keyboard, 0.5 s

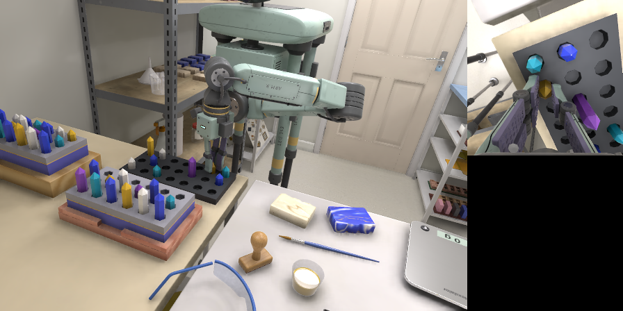R -19 428 747, 0 100 1, -67 0 -75, 17. Base. Camera 1370, 4 47 88, 100 -9 0

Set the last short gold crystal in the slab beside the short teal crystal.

> a3 r35 s11 q1 x5
